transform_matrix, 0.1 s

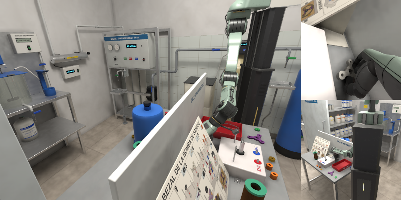R 445 546 0, 4 -15 -99, 97 25 1, 14, tips 23 32 129, 23 78 130, 8 52 79, -14 49 71. Base. Camera 670 1204 576, 4 -92 -38, -100 -3 -5
matrix: -0.247 0.968 0.044 0.445 0.956 0.251 -0.148 0.546 -0.154 0.006 -0.988 0.000; gripper: 0.014; thumb: 0.023 0.032 0.129; index: 0.023 0.078 0.130; middle: 0.008 0.052 0.079; ring: -0.014 0.049 0.071
base: 0.000 0.000 0.000

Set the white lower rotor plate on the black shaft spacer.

matrix: -0.255 0.966 0.049 0.445 0.953 0.260 -0.156 0.546 -0.163 0.007 -0.987 0.014; gripper: 0.000; thumb: 0.023 0.039 0.126; index: 0.025 0.069 0.127; middle: 0.008 0.053 0.076; ring: -0.014 0.050 0.068
base: 0.000 0.000 -0.001
